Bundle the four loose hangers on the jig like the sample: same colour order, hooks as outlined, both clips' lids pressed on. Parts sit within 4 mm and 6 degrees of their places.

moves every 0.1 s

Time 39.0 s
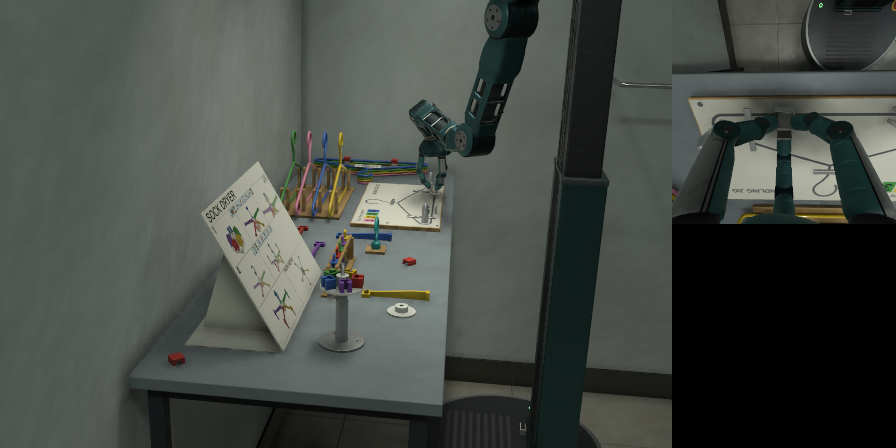C518 R575656849504600501436503423018t500483652i515509652m485509652e590605775

Ri494493496m503497498
Rt500506498i494493496m504497498
R500502500t500506497i494493496m504497498
R500504500i494492496m504496498
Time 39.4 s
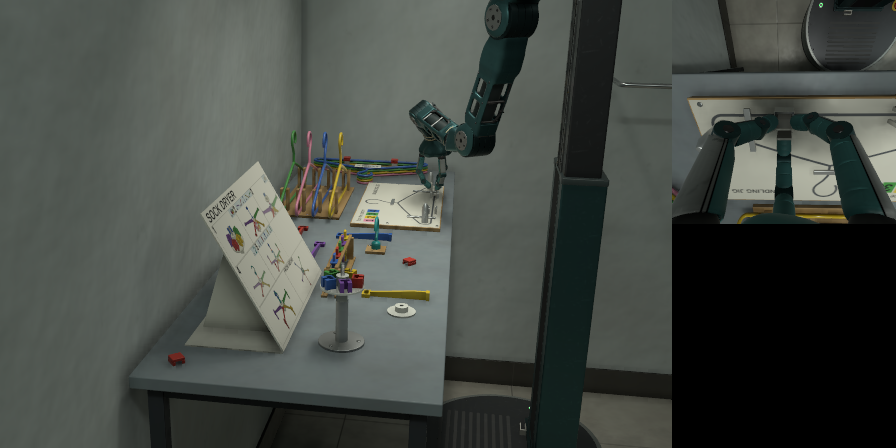C518 R575656848504600501436503423018t500483652i515509652m485509652e591605775

R500505500500501499500t500507497i493492496m504496498
R500505500i493492496m504496498
Ri493492495m504496497
R500501500i493492496m504496498
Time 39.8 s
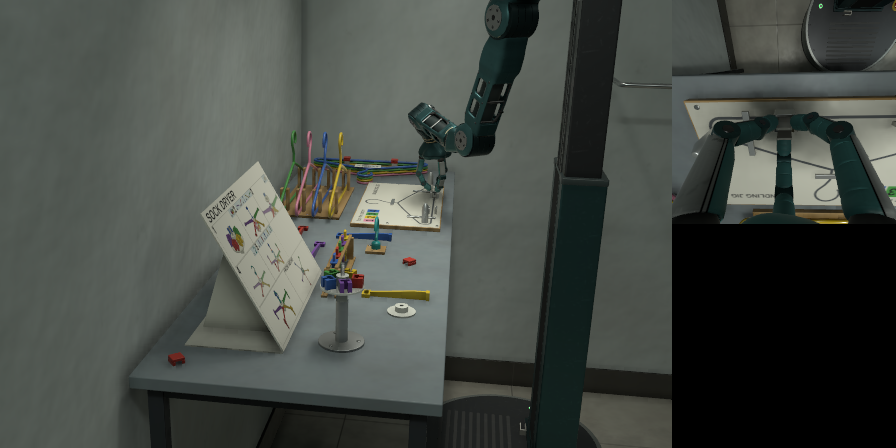C518 R575658849505600501435504424018t500483652i515509651m485508651e590605776

Ri493491496m504496498
Rt500508497i493491496m504496498
Ri492491495m505496497
Ri492491495m505496498
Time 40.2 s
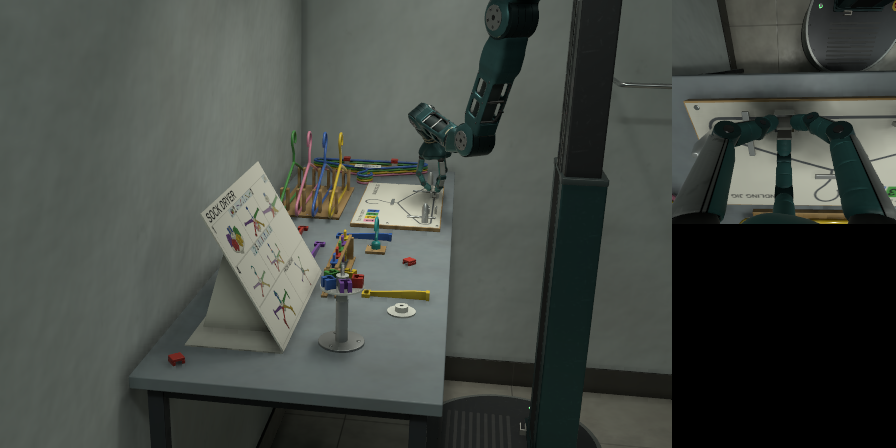C518 R575658849505600501435504424017t500483652i515509652m486508651e590605776

Rt500506497i494493496m504497498
Rt500502499i498498499m501499500
Rt500499500i501500500m499500500
Rt500499500i501501500m499501500
Rt500498500i502501500m498501500
Rt500498500i502501500m497502500
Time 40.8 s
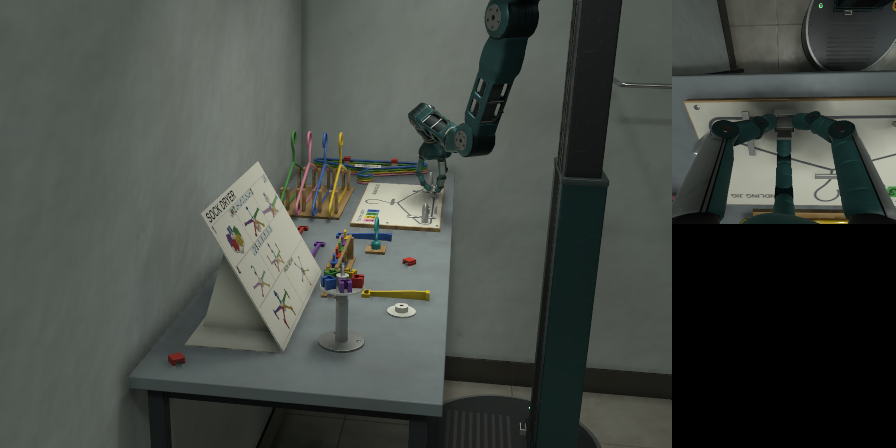C518 R575658849505600501435504424022t500481652i517510652m484509652e590605776

Rt500494500i504502500m495503500
hold
Rm497502501
hold
Rm499501501
hold
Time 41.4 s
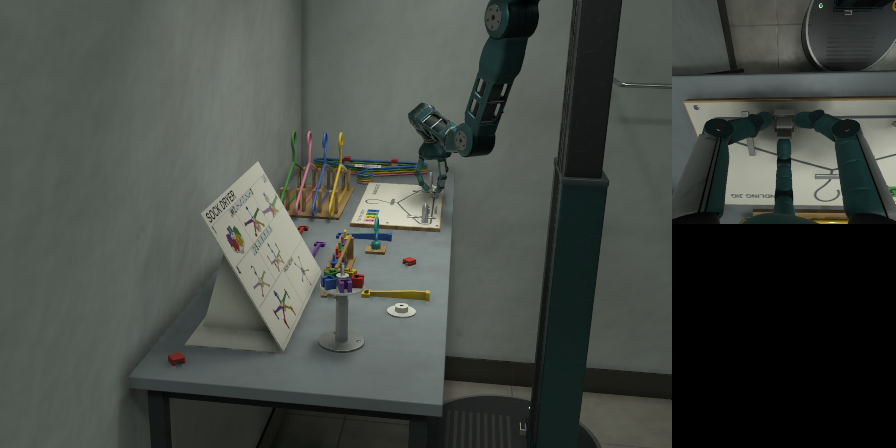C518 R575658849505600501435504424032t500475652i521512652m479512653e590605776

hold
R500495500
R500489500
R500481500502500501500
